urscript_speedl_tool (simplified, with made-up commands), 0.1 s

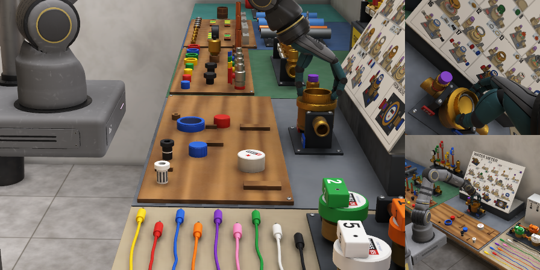R 220 342 1251, -3 100 0, 99 3 -13, 49, tips 15 9 105, 21 71 105, 4 71 105. Base. Camera 1264, 0 32 95, 100 0 0

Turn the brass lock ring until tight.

speedl(in_tool([0.000, 0.000, 0.000, 0.00, 0.00, 0.00]), a=5)
rq_move(94)
set_thumb([0.000, 0.000, 0.000])
set_index([0.000, 0.000, 0.000])
set_middle([0.002, 0.015, 0.001])
set_base([0.000, 0.000, 0.00])
